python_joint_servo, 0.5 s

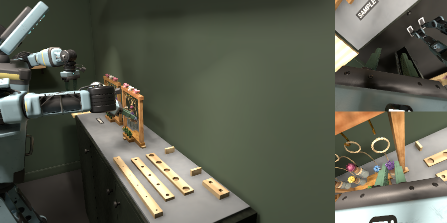R joints 104 19 -102 106 35 -91 -73, 557 -69 173, 81 -18 -56, -23 -97 -3, 18. L joints 135 75 -109 122 -75 97 -3, 348 362 236, -1 -1 -100, -76 -65 2, 51. Torso joints 502. Base. Camera 107 -1226 602, 47 83 -31, 87 -49 1
right.servo_j([1.817, 0.325, -1.788, 1.844, 0.608, -1.586, -1.279])
right.gripper.move(0.018)
left.servo_j([2.360, 1.301, -1.911, 2.124, -1.301, 1.687, -0.055])
left.gripper.move(0.051)
torso.move(0.502)
base.move(0.000, 0.000, 0.000)

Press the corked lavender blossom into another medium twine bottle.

right.servo_j([1.808, 0.299, -1.785, 1.724, 0.599, -1.516, -1.327])
right.gripper.move(0.000)
